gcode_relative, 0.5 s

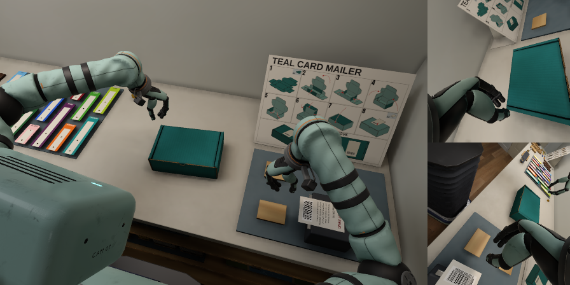R 422 -272 993, -7 -37 -93, 19 91 -37, 24, tips 13 21 104, 18 58 105, 4 58 105. L 581 142 989, -21 15 -97, -79 56 26, 13, tips 12 -26 105, 18 -52 106, 4 -52 105. Base. Camera 52 -203 1617, 59 18 -79, 26 -96 -2

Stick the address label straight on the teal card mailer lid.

T1 G91 G1 X-10.3 Y-50.0 Z-10.7 A-1.8 B0.9 C10.2 S24.3
T2 G91 G1 X0.3 Y-0.3 Z0.1 A0.0 B0.0 C0.0 S12.8
